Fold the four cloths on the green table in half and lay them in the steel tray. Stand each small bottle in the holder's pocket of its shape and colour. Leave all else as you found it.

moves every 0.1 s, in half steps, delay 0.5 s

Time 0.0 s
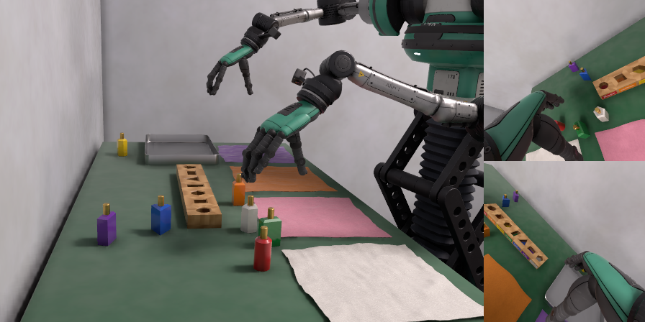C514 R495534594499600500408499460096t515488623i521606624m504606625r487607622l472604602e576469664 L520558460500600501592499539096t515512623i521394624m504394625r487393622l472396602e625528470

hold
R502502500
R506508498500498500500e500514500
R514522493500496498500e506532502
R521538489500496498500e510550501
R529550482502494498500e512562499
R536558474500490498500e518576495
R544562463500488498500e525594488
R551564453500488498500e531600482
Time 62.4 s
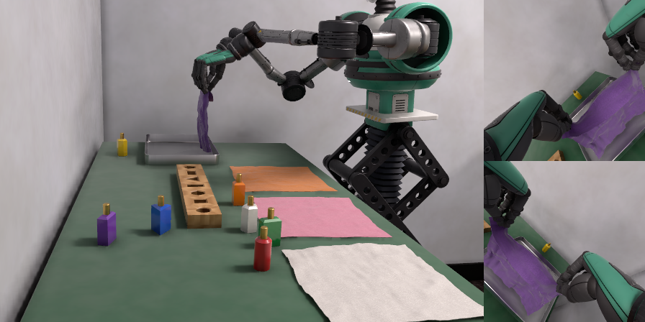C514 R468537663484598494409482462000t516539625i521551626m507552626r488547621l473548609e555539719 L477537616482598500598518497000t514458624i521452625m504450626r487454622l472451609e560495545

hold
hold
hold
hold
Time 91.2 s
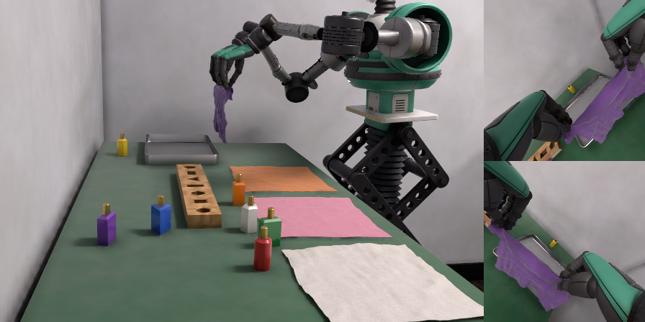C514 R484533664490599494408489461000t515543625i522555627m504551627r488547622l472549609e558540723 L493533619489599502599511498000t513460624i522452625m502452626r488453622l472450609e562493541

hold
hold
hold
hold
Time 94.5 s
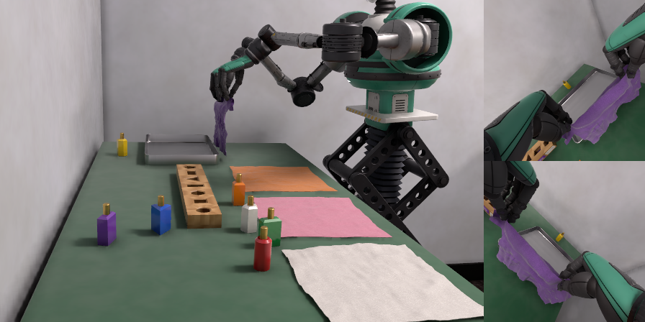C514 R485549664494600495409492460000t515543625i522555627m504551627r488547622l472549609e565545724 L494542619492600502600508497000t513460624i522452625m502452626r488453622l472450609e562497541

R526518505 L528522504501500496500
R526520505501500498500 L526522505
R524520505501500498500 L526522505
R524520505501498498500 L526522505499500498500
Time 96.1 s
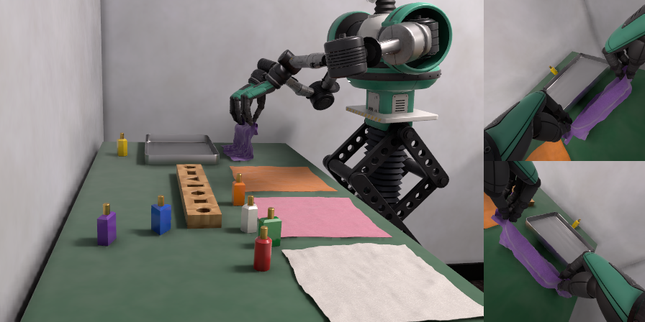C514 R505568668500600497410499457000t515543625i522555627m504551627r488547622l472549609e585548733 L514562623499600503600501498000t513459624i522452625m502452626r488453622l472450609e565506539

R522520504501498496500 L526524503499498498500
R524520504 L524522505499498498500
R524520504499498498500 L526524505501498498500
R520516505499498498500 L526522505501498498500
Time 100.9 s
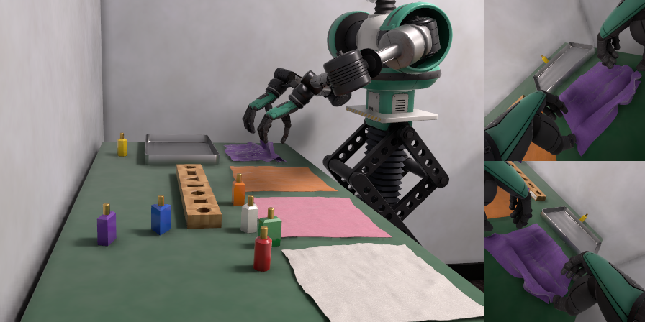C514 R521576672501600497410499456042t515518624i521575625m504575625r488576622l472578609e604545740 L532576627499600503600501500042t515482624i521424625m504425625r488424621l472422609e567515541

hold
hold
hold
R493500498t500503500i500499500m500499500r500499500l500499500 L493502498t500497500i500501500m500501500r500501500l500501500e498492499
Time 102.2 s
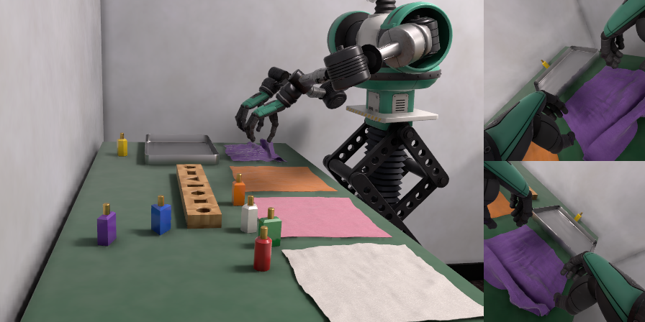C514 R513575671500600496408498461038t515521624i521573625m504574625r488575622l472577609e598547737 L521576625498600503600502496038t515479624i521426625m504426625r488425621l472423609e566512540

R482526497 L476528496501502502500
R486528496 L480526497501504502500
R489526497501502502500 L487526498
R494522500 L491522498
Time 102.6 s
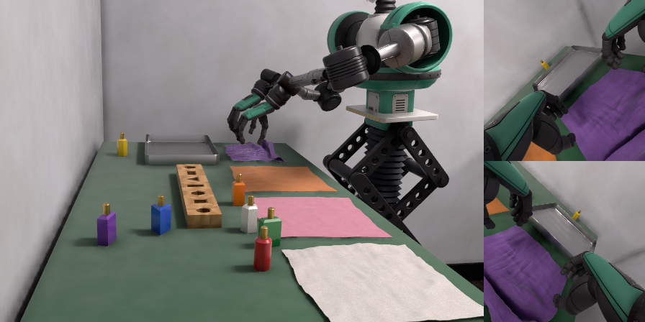C514 R506578670500600497407499464039t515520624i521574625m504574625r488575622l472577609e592549733 L513578624499600503600501495040t515481624i521426625m504426625r488425621l472423609e566512541

R498518501 L496520499
R500518500 L498516501
R500516500 L500516500
R500514500 L500514500
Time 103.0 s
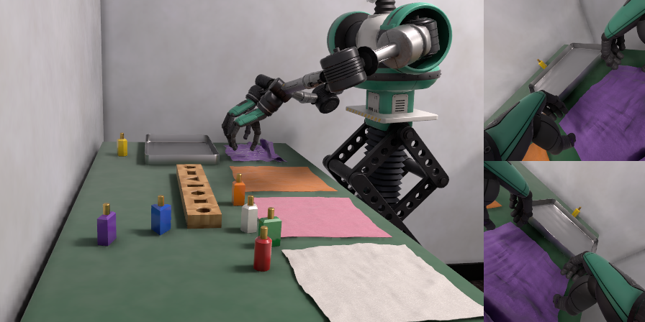C514 R501584669500600497406499465040t515520624i521574625m504574625r488575622l472577609e590552730 L507584623499600504600501492040t515481624i521426625m504426625r488425621l472423609e565514543

R500512500 L500512500
R500508500 L500508500
R500504500
hold
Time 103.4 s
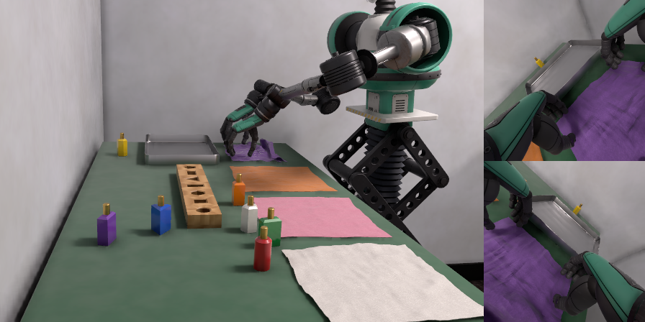C514 R500588669500600497406499466040t515520624i521574625m504574625r488575622l472577609e591552730 L506588623499600504600502492040t515481624i521426625m504426625r488425621l472423609e565516544

hold
Rt500505500i500495500m500495500r500495500l500494500 L500502500t500496500i500505500m500505500r500505500l500506500
hold
Ri500495500m500495500r500495500l501494500 Lt500496500i500505500m500505500r500505500l500506500
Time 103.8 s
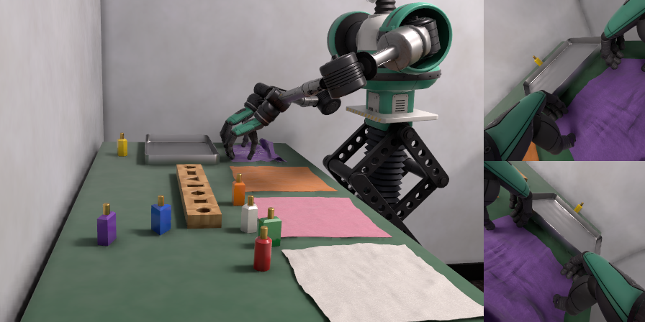C514 R500590669499600497406498466040t515519624i521574625m504574625r488575622l472577609e591552729 L506591623499600504600502492040t515481624i521426625m504426625r488425621l472423609e565517544

Rt500505500i500495500m500495500r500495500l501495500 Lt500496500i500505500m500505500r500505500l501505500
Ri500495500m500495500r500495500l500495500 Lt500496500i500505500m500505500r500505500l501505500
Rt500505500i500495500m500495500r500495500l500495500 Lt500496500i500505500m500505500r500505500l500505500
Rt500506500i500495500m500495500r500495500l500495500 Lt500495500i500505500m500505500r500505500l500505500
Rt501507500i500495500m500495500r500495500l500495500 Lt500495500i500505500m500505500r500505500l500505500
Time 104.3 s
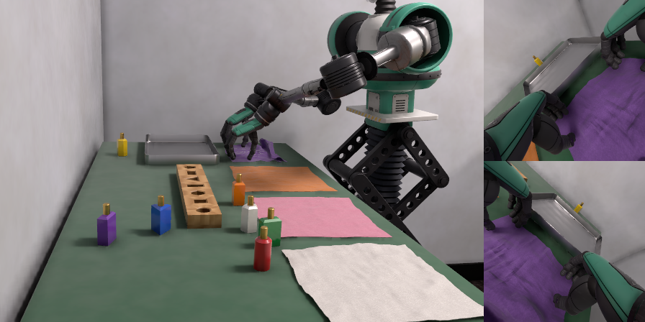C514 R500590669499600497406498466035t515521624i521570625m504571625r488571622l472572609e591552729 L507591623499600504600502492035t515479624i521429625m504429625r488429621l472428609e565517544

Rt501502500i500495500m500495500r500495500l500495500 Lt500494500i500505500m500505500r500505500l500505500
Ri500495500m500495500r500495500l500495500 Lt500494500i500505500m500505500r500505500l500505500
Ri500494500m500495500r500495500l500495500 L498504501t500493500i500505500m500506500r500505500l500505500
Ri500494500m500495500r500495500l500495500 Lt500493500i500506500m500506500r500505500l500505500
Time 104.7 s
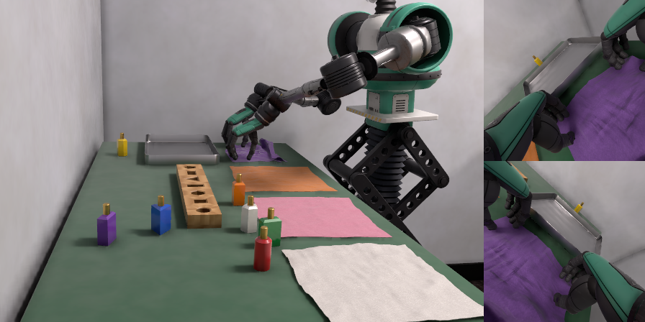C514 R500590669500600497406499466027t514522625i521564625m504565625r488564622l472566609e591552729 L507591623499600504600502492026t515477624i521436625m504436625r488436622l472434609e565517544

R500504500i500493500m500494500r500495500l500495500 Li500506500m500506500r500505500l500505500
Ri500493499m500494500r500495500l500495500 L498504499t501498499i500506500m500506500r500505500l500505500
Ri500492498m500494499r500494500l500495500 Lt501499499i500506499m500506500r500505500l500505500
Rm500494499r500494500l501495500 Lt501489498m500502499r500506500l500505500
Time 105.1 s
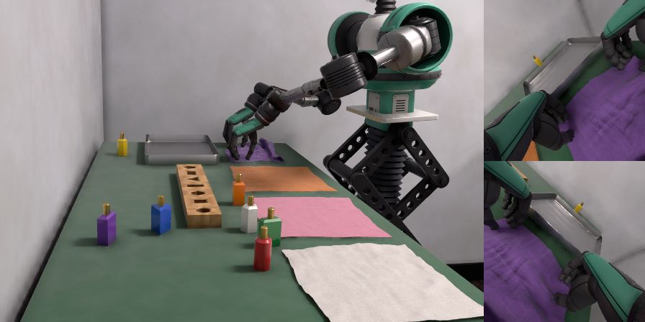C514 R500590669500600497406499466022t515523625i521559626m504559625r488559622l472560609e591552729 L507590623499600504600502492017t515473625i521441626m504441626r488441622l472440609e565517544

Rt501513498i500496499m500498499 Lt502475492i499510495m501504497
Rt502529492i499490495m501496497 Lt504463484i498516492m501507495
Rt504541484i498483491m501492495 Lt505464481i498519490m501509495
Rt505536482i497482490m501491495 Lt505468482
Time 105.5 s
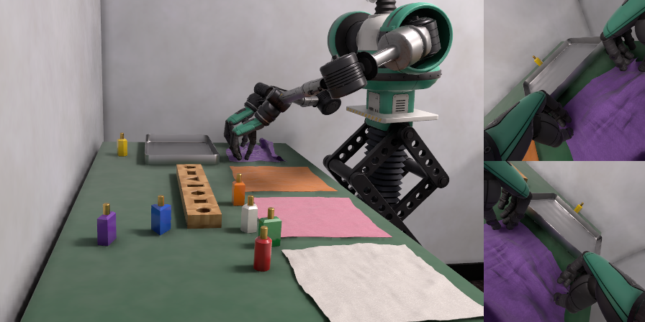C514 R500590669499600497406498466014t515522625i521551626m504552626r488552622l472553609e591553729 L507590623499600504600502492006t515469625i521449626m504450626r488448622l472447609e565517544

Rt506529485m500493497
hold
Rm500492496
R500498500t506527486m502491496 L500498500
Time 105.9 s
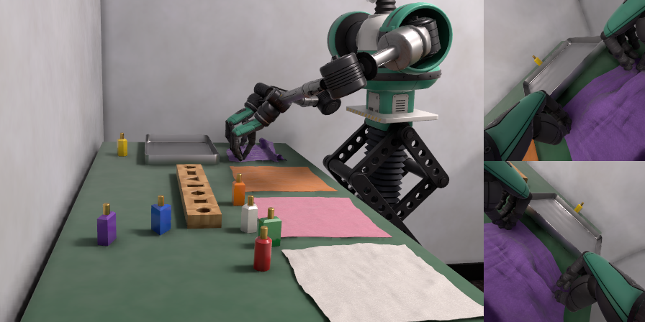C514 R500590669500600497406499466000t515533623i521545624m504548624r488547622l473549609e591553729 L507591623499600504600502493000t514458622i521451625m505452624r488453622l472451609e565518544

L500496500
Rt507527486 Lm498510495
R500498500t507527485
Li497522489
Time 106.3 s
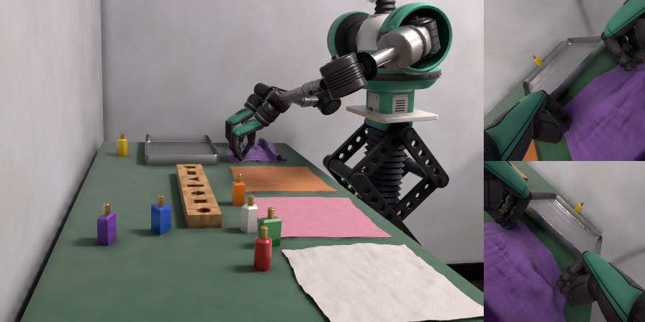C514 R500590669499600497406498466000t513543621i521546624m503546623r488547622l473549609e591553729 L507591623498600504600502493000t515455622i522450625m507452625r488453622l472451609e565518544

R500500500t507527485 Lt506471483
Lt505477488i498516492m501505496r500496500l500496500
Lt503485493i499511495m500502498
Lt502493496i500506497m499500499
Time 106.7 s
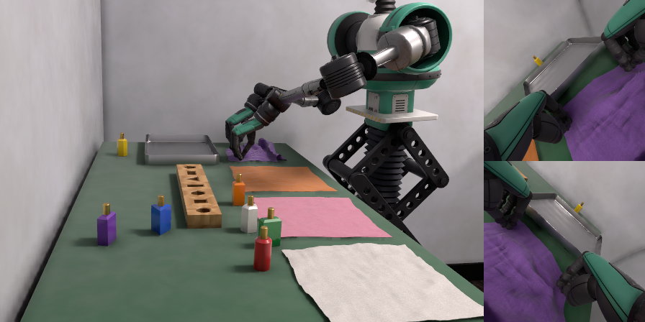C514 R500590669499600497406498466000t513544621i521546624m503545624r488547622l473549609e591553729 L507590623499600504600502492000t515455622i522450625m506452625r488453622l472451609e565517544

Lt500502500i500501500m499498501
Lt500504501i499500500
Li499500500
hold
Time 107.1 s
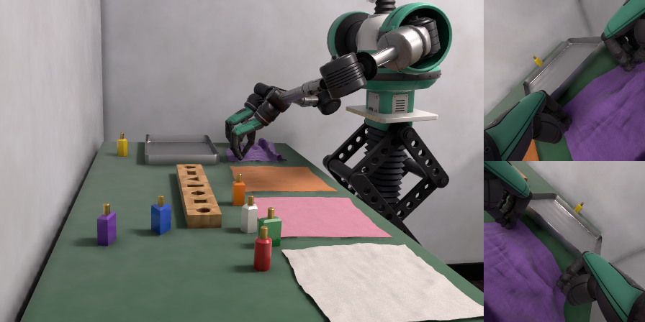C514 R500590669499600497406498466000t513544621i521546624m503545624r488547622l473549609e591553729 L506590623498600504600502492000t514455622i521450625m505453624r488451622l472449609e565517544

Li500499500
hold
hold
hold
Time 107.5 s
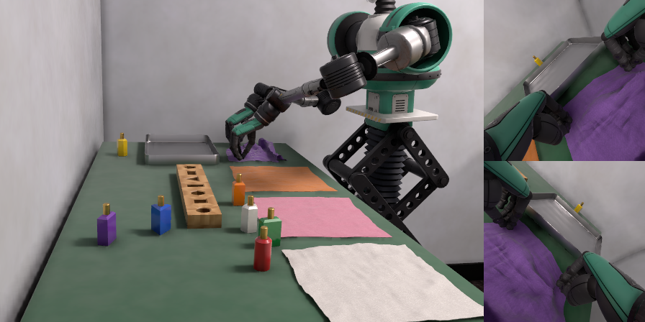C514 R500590669499600497406498466000t513544621i521546624m503545624r488547622l473549609e591553729 L507590623498600504600502493000t514459622i522450626m504450625r488449622l472447609e565517544

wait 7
Lm500501499
hold
hold
Lm501500500
R500498500 L500498500
R500494500 L500492500
R500490500 L499486498
R500484500 L499482498
R500482500 L500482500
R500480500 L500482500
R500482500 L500482500
R500484500 L500484500
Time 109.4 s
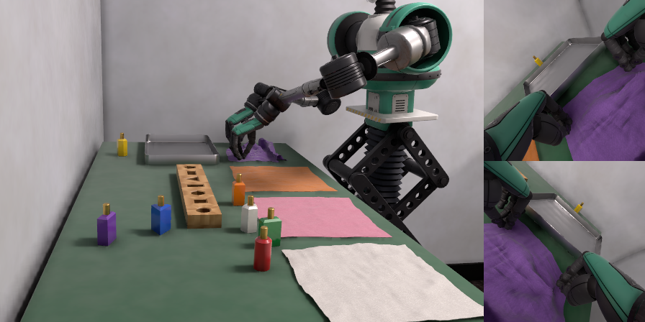C514 R500590669499600497406498466000t513544621i521546624m503545624r488547622l473549609e591552729 L506590623498600504600502492000t514461623i522452625m504450625r488449622l472447609e565517544

R500490500t506522489i498487493m502496497r500504500l500504500 L500488500
R500494500t504514493i499492496m501499498
Rt503506497i500496498m501501499
Rt501497500i501500500m500502500
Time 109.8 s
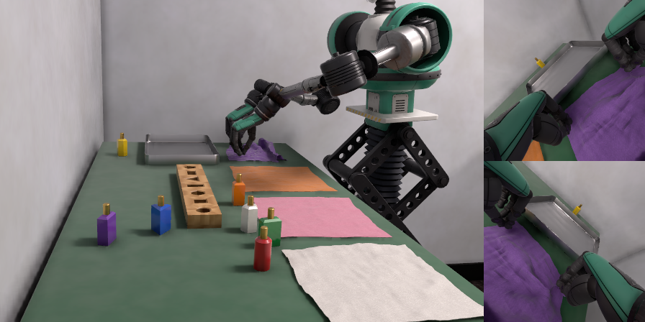C514 R500586669499600497406498466000t513544621i521546624m503545624r488547622l473549609e590552730 L506586623498600504600502492000t514461623i522452625m505450625r488449622l472447609e565516543

Rt500493501i499502501m500502501
R502500499t500493501i500503501m499503501r500502500l499502500 Lt501500499i501495501m500499500r500499500l500499500
R502500499500502500500t500488502i500509502m499511502r499509501l499508501 L501500502498502501500t500507500i502489502m499491501r499491501l499492501
R504502501t500482502i501521501m500519501r500517501l499518501 L499500502498506501500t500518501i501480503m499483501r500482501l499484501
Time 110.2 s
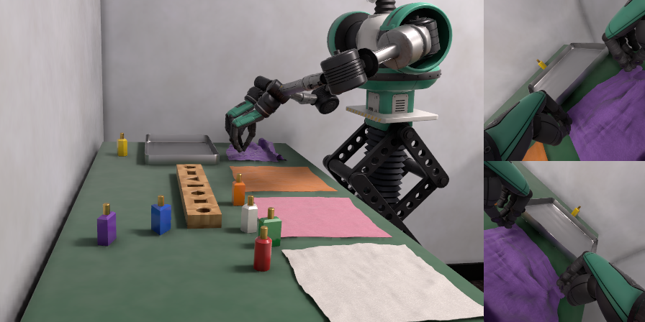C514 R500584669499600497406498466000t513544621i522548625m504547624r488549622l473551609e590552730 L506584623498600504600502492000t514461623i522452625m505450625r488449622l472447609e565515543

R508502500498504501500t500481502i501524501m500521501r500519500l500521500 L496502501500508500500t501521502i501472502m500480501r500480500l500481500
R508502500i500519499m501514500r501513499 L496502501500510500500t501515501i500479500m500487500r501487499
R508502500500504500500i498510499m501509500r500509499l501509499 L498502501500510500500i499487498m500490499r500491499l501491499
R509502502500504500500t501499500i498504499r500505499 L496502501500510500500i499496498l501494499
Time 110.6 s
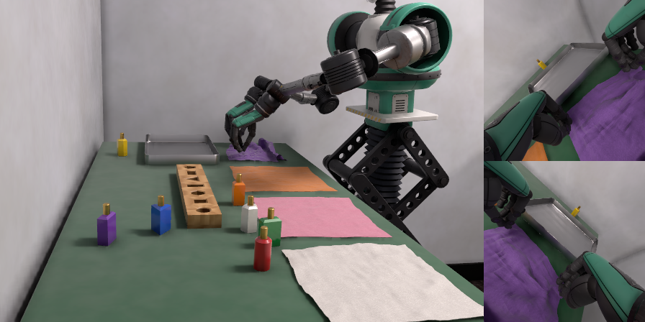C514 R500584669499600497406498466000t514539621i522550626m503550625r488551622l473553609e590552730 L506584623499600504600502492000t514461623i522452625m504450625r488449622l472447609e565515543

R509502502500506500500i498501499m500502499 L496502501500510500500m500496500
R506502500501506502500 L497502503501510502500t501500500i499501498
R506502500501504502500 L497504503501510502500i499501499
R508504500500504500500 L498504501500510500500t500499500
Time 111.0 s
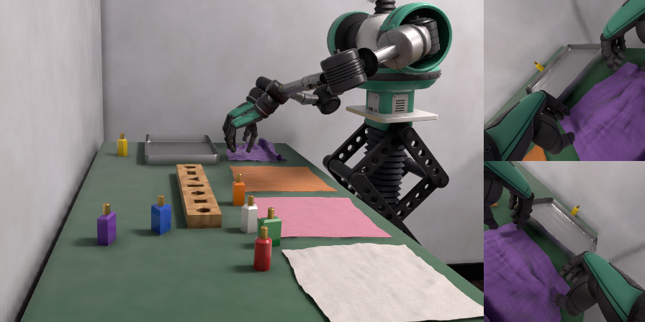C514 R501584669499600496405498468038t514519624i523572627m503571626r487570622l472574610e591552730 L506584623499600503599502487036t514480624i523428628m504430626r487429622l472428610e565514543

R506506500 L498506501
R504506501 L498508501500504500500
R502508501 L500510500
R500510500 L500510500e497498503
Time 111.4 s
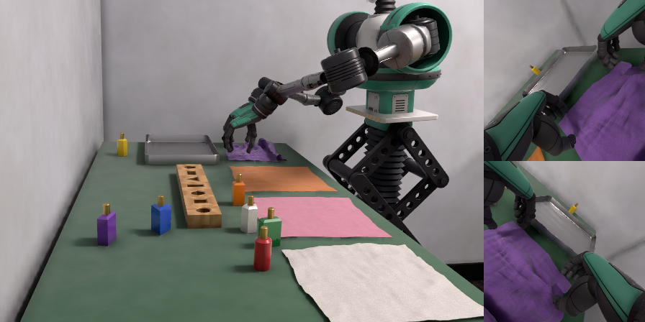C514 R503585669498600496404497472043t514518624i521576626m504575625r487575621l472578609e593553730 L505585624498600503598502479043t515482624i522424626m504425625r487424622l472422609e565514542

R500510500 L500510500
R500510500 L501510502
R500510500 L502512501
R500510500 L500510500
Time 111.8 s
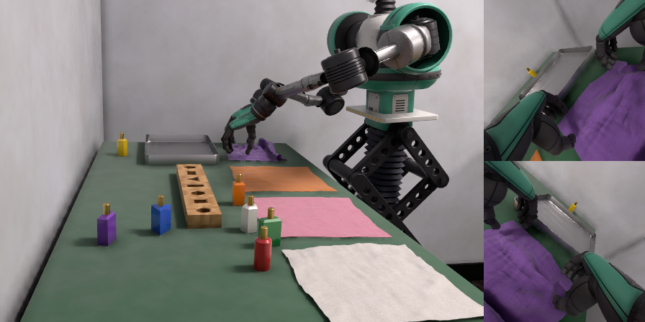C514 R504586669498600496404497474042t514518624i521576625m504575625r487575621l472578609e595553729 L504586624498600504597502474042t515482624i521425625m504425625r487424622l472422609e565514542

R502508499 L500510500
R502508499 L500510500
R500508500 L500510500
R500506500
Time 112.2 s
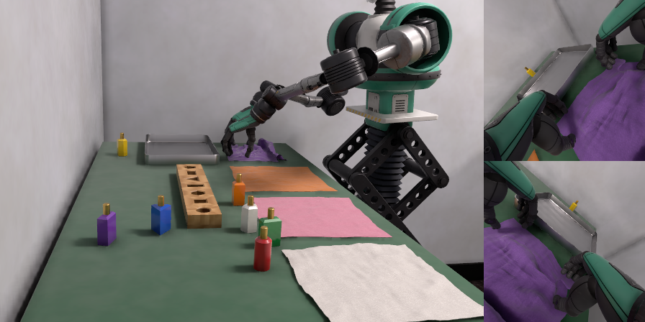C514 R504588669498600496404497474042t514518624i521576625m504575625r487575621l472578609e596553729 L504589624498600504597502474042t515482624i521425625m504425625r487424622l472422609e565514543

Rt501500501 Lt501500501
Rt501500501
hold
L501510498
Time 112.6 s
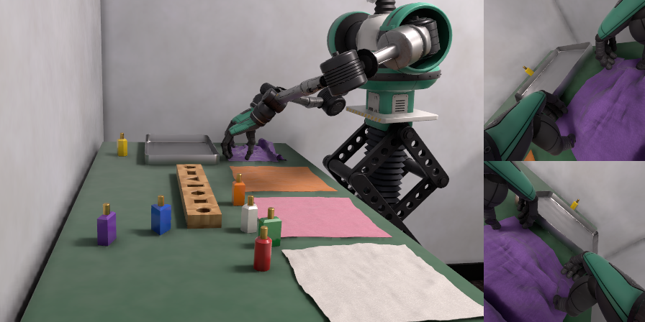C514 R504590669498600496404497474042t514518624i521576625m504575625r487575621l472578609e596553729 L504590624498600504597503474042t515482624i521425625m504425625r487424622l472422609e565515543

R500508500
L501508498
Rt502500500
L500506500t501501500
